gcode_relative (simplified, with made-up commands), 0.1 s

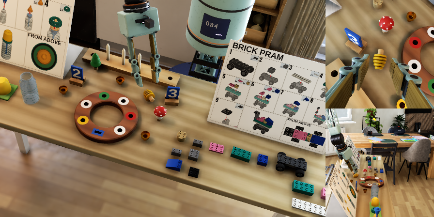R 690 -167 84, 38 33 -87, 66 -75 0, 48. Camera 1690 69 1123, -64 -10 -76, -27 96 10

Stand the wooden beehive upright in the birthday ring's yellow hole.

G91 G1 X2.0 Y2.3 Z-7.3
